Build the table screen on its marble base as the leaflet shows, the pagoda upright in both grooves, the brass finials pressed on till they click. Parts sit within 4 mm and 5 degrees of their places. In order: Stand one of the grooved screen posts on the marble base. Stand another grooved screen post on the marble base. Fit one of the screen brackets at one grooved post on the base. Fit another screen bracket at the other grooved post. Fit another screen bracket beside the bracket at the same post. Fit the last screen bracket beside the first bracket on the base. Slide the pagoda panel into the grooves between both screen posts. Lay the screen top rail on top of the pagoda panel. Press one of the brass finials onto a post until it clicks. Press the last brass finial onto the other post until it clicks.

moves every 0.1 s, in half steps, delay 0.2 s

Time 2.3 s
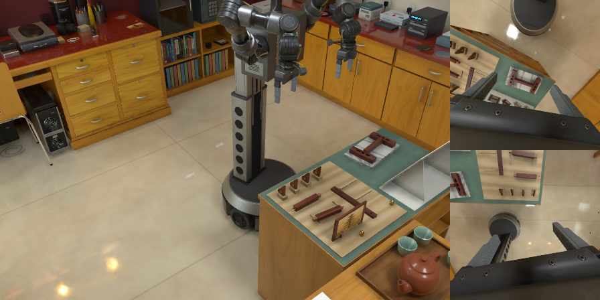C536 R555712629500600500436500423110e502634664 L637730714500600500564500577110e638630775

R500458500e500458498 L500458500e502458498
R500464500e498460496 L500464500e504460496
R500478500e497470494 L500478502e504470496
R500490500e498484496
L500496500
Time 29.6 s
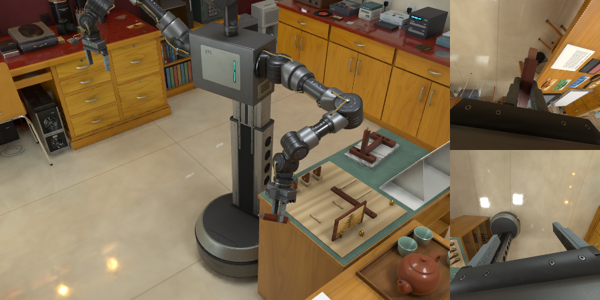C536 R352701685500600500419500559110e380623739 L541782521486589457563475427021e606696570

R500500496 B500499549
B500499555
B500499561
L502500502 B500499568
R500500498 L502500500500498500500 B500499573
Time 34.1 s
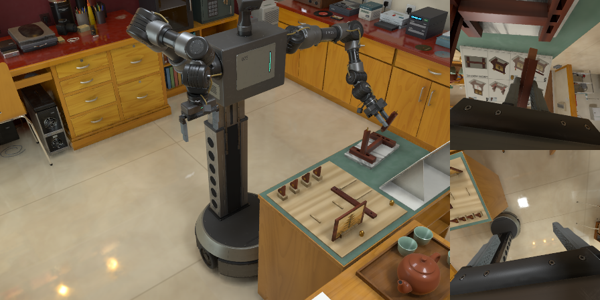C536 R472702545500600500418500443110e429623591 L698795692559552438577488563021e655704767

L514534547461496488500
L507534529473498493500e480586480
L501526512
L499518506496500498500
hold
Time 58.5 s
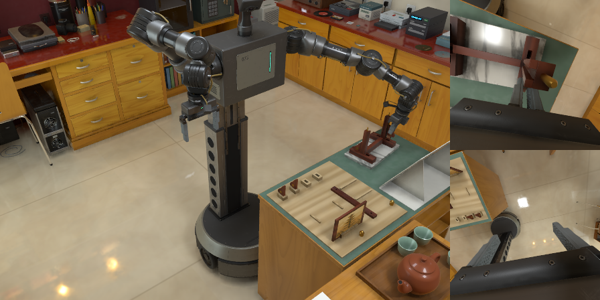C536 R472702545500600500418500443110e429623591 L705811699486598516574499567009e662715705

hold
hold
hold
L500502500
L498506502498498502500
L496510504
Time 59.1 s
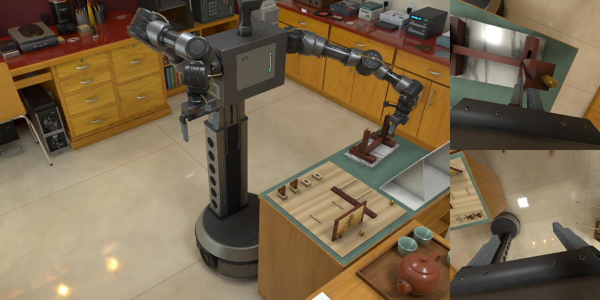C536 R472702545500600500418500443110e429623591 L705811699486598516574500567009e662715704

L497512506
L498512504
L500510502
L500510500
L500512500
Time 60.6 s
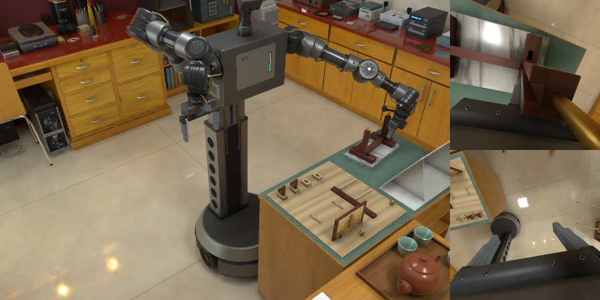C536 R472702545500600500418500443110e429623591 L705819700485598515574500567009e658723700

hold
hold
hold
L500496500
L500488500
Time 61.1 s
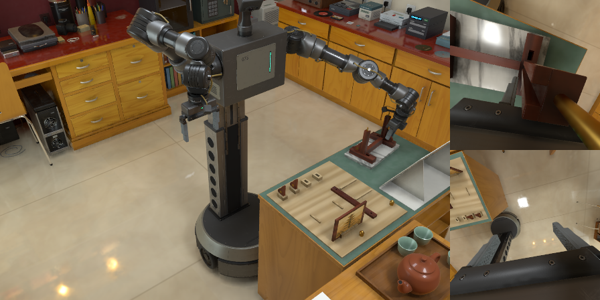C536 R473702545500600500418500443110e429624591 L705819699485598515574500567028e658724699

L502476496
L503460488498502500500
L500448478498508500500
L490450455496520502500
L473462428492534503500
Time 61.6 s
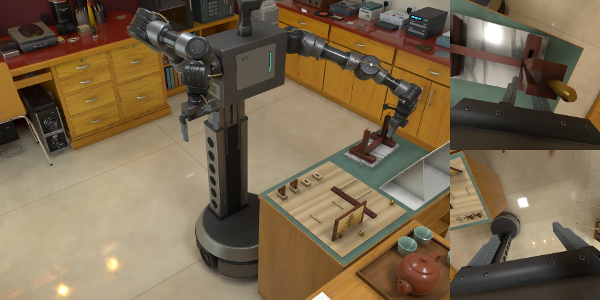C536 R473702545500600500418500443110e429623591 L705812697486598515575501566028e661717703

L452478400490552505500
L439488387488562503500
L426496380486568503500e502474480
L421496383484572504500
L411498390486576505500
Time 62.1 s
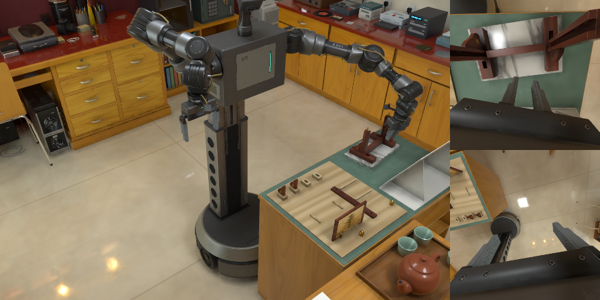C536 R472702545500600500418500443110e429623591 L694806673490599512596507526028e663707702

L410498394486576503500
L404496399486576501500
L398496403486578501500e487486453
L393496412488580499500
L388496416490582499500
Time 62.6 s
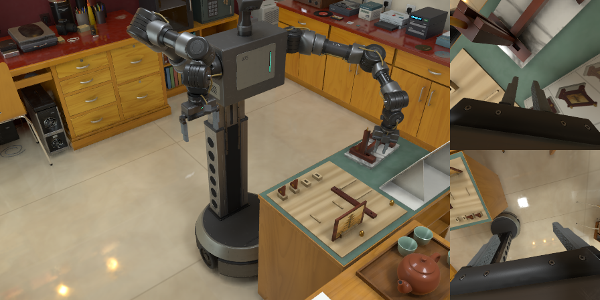C536 R472702545500600500418500443110e429623591 L670806646494600506591508459028e661704692

L385496427490580497500
L377498431490582497500
L376496441491580495500e468490437
L371496448491580495500e461488429
L369496456493580495500e455490428
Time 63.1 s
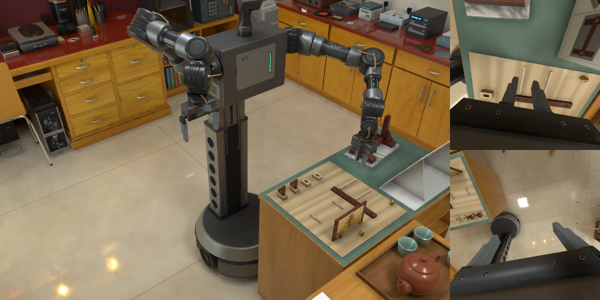C536 R472702545500600500418500443110e429624591 L640805627499600500540500408028e654702677

L366496465495578492500e447496425
L365496471495576492500e438496421
L361496477495576492500e430496420
L364496487497574490500e422496421
L361496493497574490500e412500422
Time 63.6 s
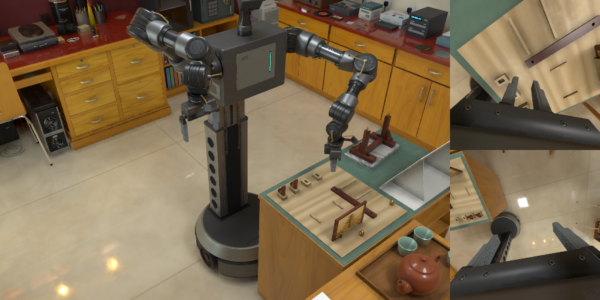C536 R472702545500600500418500443110e429623591 L606804618503600494472495404028e640701657

L363498501497570490500e402500425
L370500508499564490500e401504433
L394506510499552492500e411510448
L427514509499536494500
L460518506500520498500
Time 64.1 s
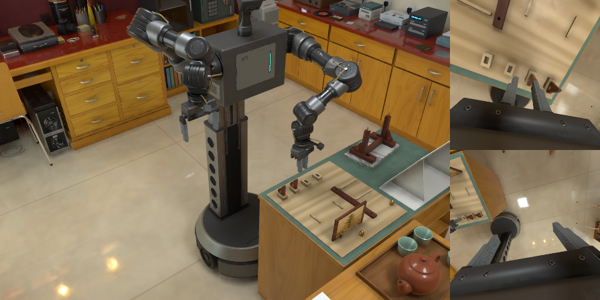C536 R472702545500600500418500443110e429623591 L573804618508599489424499436028e617701639

L486518503
L498512502500500500500
hold
hold
hold
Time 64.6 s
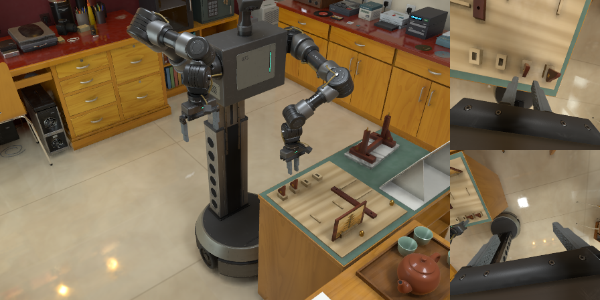C536 R473702545500600500418500443110e429623591 L568807619508599488418500442028e611704637

hold
L502500500
hold
hold
hold
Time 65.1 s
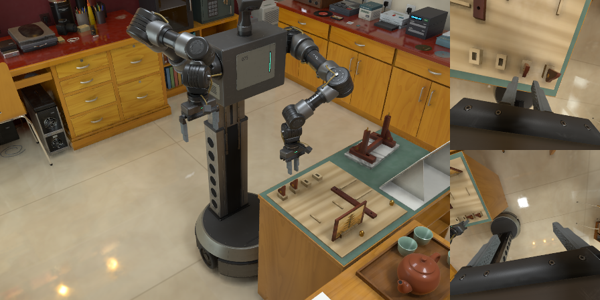C536 R472702545500600500418500443110e429623591 L568807619508599488418500442028e612704637

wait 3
L502510498
L504524496
L503544494
L505556491
L503556492
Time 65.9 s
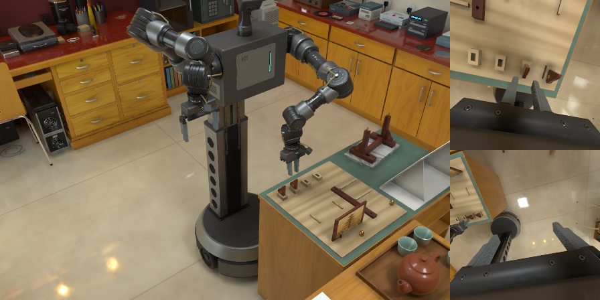C536 R472702545500600500418500443110e429623591 L568811618508599489418500442028e611708638

L506548495
L502534498
L502518498
Le505512506
hold
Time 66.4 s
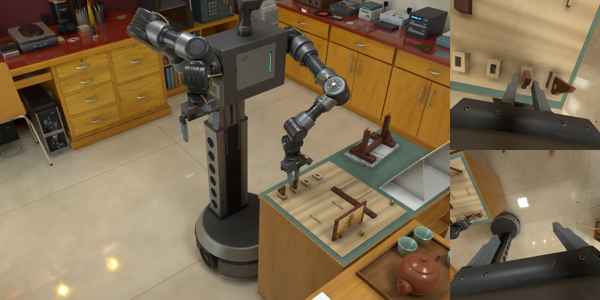C536 R472702545500600500418500443110e429623591 L569822617508599489418500442028e610716639

hold
L500500500500500500472
hold
hold
hold
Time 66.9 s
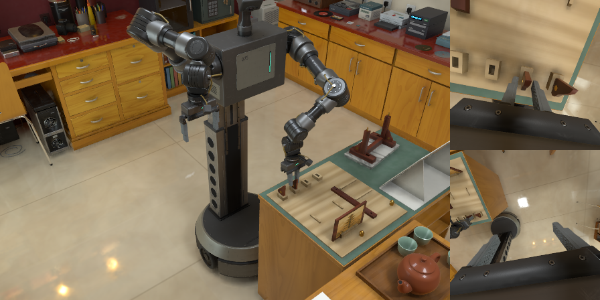C536 R472702545500600500418500443110e429623591 L569823616508599488418500442018e610717640

hold
hold
L500490500
L502480502
L511464509
L526454522
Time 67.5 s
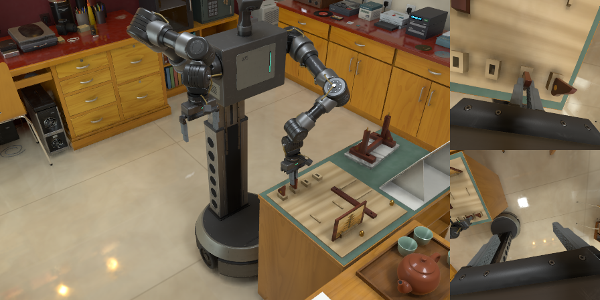C536 R472702545500600500418500443110e429623591 L569821617508599488418500442009e611716639

L554456543500498500500
L578462563
L598470581500496500500e600466559
L607474586e601464571
L611476590502496500500e609474592
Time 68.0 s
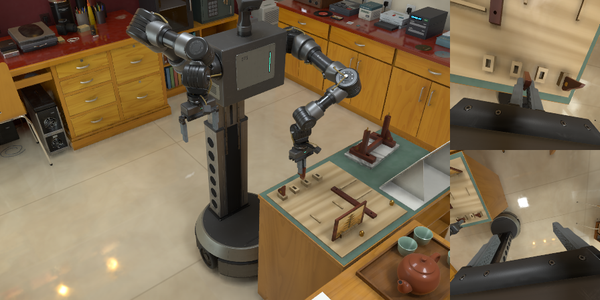C536 R472702545500600500418500443110e429623591 L584811628508599488419499441009e628707647

L609476590e614492620
L611476592502496500500
L609478590
L611476590500498500500e586488667
L609476588500498500500
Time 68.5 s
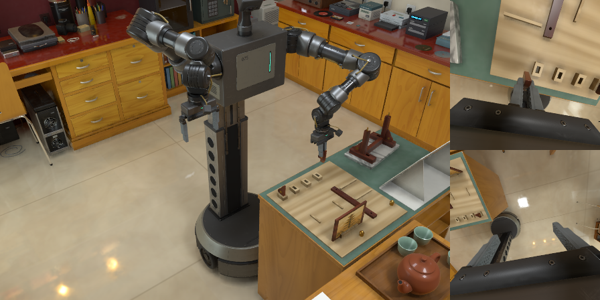C536 R472702545500600500418500443110e429623591 L612805651508599489421500439009e655702677

L609476590500496500500
L609476590
L609478590500496500500
L609480588
L609490588500496498500
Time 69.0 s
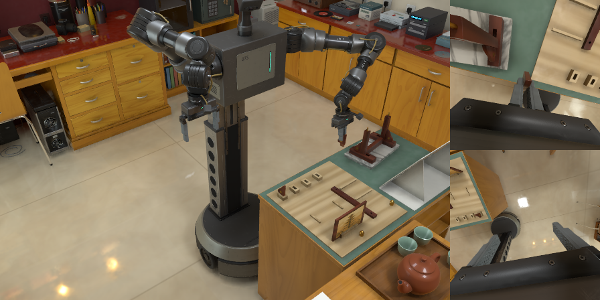C536 R472702545500600500418500443110e429623591 L640799674508599489422499437009e667697723

L609500588
L611514590500496500500
L611522588
L611526590500498498500
L609526588500498498500
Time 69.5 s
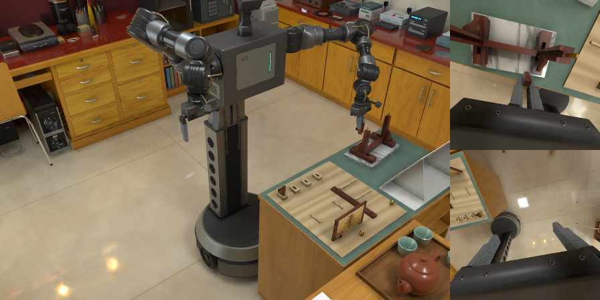C536 R472702545500600500418500443110e429623591 L668800697508599489424499435009e661696755

L596530575500496498500
L584532558
L561534526
L542530500
L525524488
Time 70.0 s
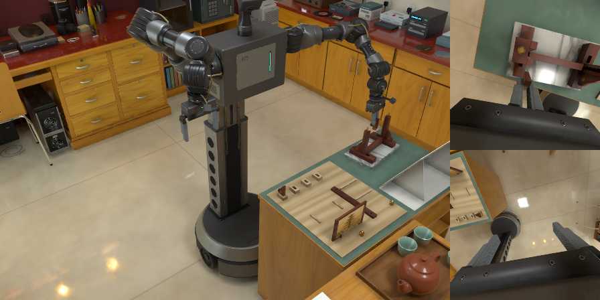C536 R472702546500600500418500443110e429623591 L690808714509599489425499433009e659697760

L513514489
L503506492
hold
hold
hold
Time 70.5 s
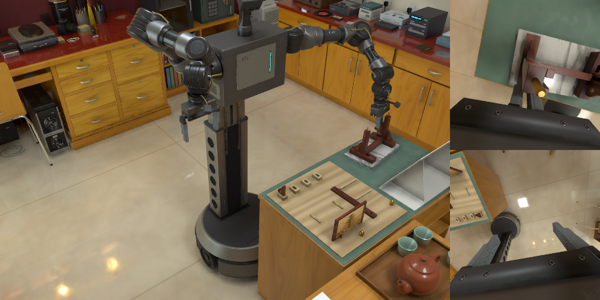C536 R472702545500600500418500443110e429623591 L694811712510599489425500433009e660699755

hold
hold
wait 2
L502502500
L502506498
L502510498502498500500
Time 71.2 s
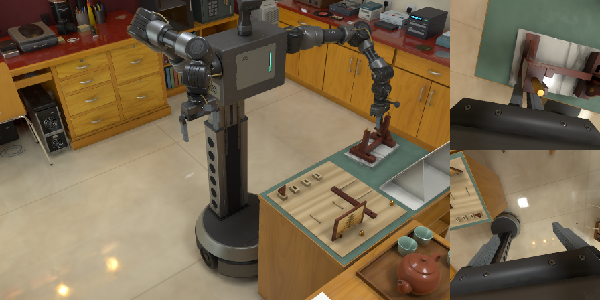C536 R472702545500600500418500443110e429623591 L694811712510599489425500433009e661699755

L502510496
L502510496
L502512498
L500512500
L500512500
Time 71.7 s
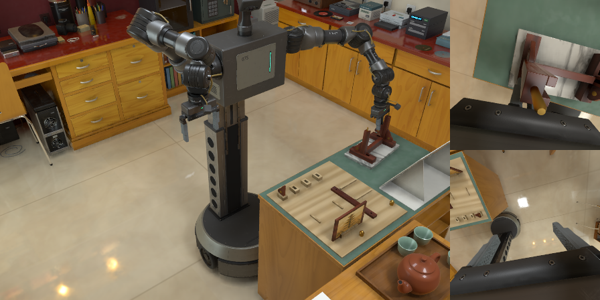C536 R472702545500600500418500443110e429623591 L695814711510599490426500433009e661701752

L500512500
L500512500
L500512500
L500512500
L500510500
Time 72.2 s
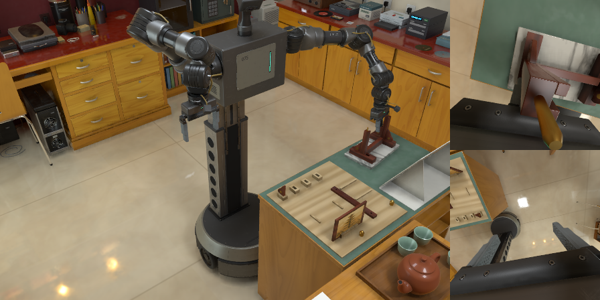C536 R472702545500600500418500443110e429623591 L695817711510599490426500433009e662702751

L500508500
hold
hold
hold
L500504500500500502519
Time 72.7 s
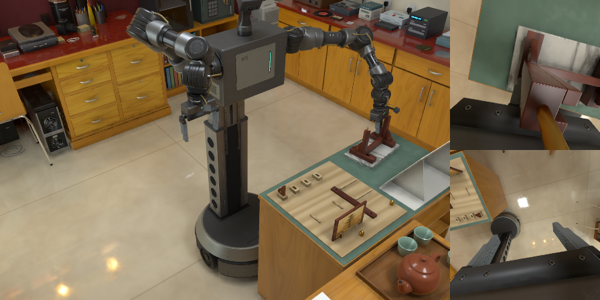C536 R472702545500600500418500443110e429623591 L695819711510599490426501433009e662703750

hold
hold
L500500500
L500496500
L498486500
L496474502
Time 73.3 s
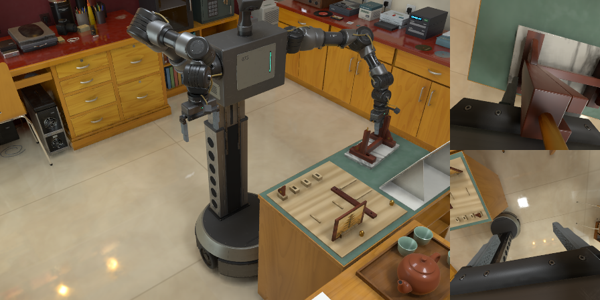C536 R473702545500600500418500443110e429623591 L695819711509599490426500433028e662703750

L496452504
L496428504
L496402504
L496386502
L497380492500504498500
